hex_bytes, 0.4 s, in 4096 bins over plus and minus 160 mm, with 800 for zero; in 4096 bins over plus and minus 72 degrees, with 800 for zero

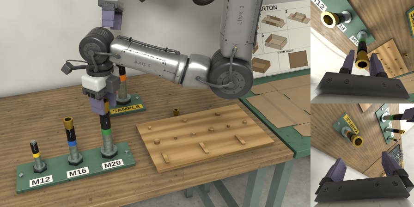R -149 371 1057, -9 91 -41, -11 -41 -90, 94. L -144 484 739, 0 100 0, 52 0 86, 40. Base. Camera 672, 0 55 84, 100 1 0

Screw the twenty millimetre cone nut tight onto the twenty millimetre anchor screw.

8008008008008008000008078067FC800800800C96800800800
